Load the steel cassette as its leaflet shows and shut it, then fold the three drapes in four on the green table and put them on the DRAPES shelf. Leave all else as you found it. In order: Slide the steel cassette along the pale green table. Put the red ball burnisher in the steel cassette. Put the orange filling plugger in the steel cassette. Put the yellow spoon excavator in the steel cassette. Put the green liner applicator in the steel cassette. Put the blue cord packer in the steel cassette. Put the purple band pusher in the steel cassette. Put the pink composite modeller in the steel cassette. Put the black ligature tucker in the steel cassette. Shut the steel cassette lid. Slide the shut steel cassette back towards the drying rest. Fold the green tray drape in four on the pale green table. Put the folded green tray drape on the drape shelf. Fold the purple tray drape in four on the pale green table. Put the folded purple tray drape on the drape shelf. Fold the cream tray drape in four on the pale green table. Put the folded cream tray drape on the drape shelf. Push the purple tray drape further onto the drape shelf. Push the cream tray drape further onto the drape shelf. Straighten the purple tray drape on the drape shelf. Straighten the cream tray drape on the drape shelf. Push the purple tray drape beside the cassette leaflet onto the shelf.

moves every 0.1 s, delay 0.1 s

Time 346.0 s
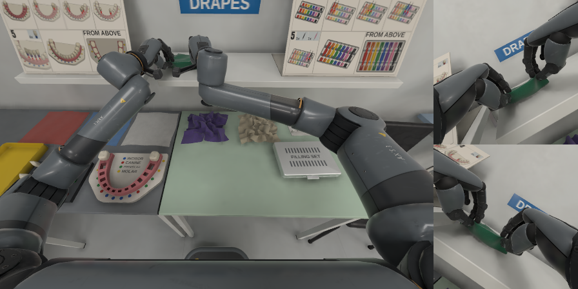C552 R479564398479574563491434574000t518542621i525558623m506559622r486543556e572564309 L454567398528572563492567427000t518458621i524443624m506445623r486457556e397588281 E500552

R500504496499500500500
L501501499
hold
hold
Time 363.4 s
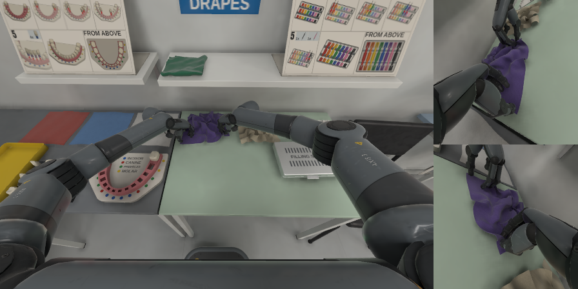C552 R509654394499600501424499565000t517540622i524556624m506556623r486543556e569572308 L457655385500600500427500431039t517482623i526426624m506426624r487460567e405585291 E500552

Lt500498500i500500501m500500501
Lt500491499i500504499m500504499r500500499
L500507500t501484497i499508498m500508498r500500497
Lt501481496i499510498m500510497
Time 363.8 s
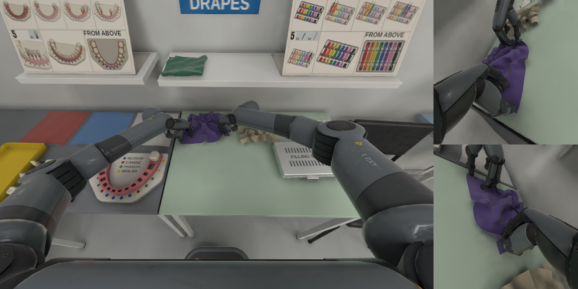C552 R509654394499600501424499565000t517540622i524556624m506556623r486543556e569572308 L457655385501600501427501432035t517479623i526427625m506427624r487460566e405586291 E500552

L500506500500500499500t501483496r500500497
Lt501490498i500506499m500506499r500500497
Li500505500m500504500r500500497
Lt500500501i500503500m500502501r500500497
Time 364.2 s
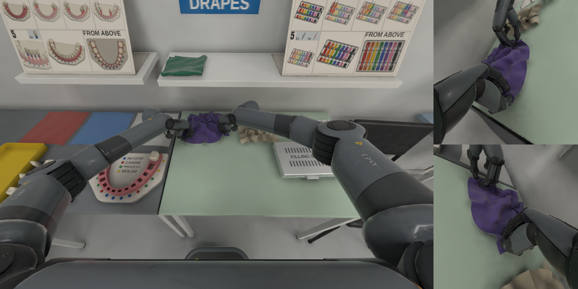C552 R508654394499600501424499565000t517540622i524556624m506555623r486543556e569572308 L457655385502600501427502432008t518461619i525436623m506437622r487460562e405586290 E500552

Lt500504502i500501501m500500501r500500497
Lt499505502m500499501
Lt499505502m500499501r500499498
Lt499504502i500499501
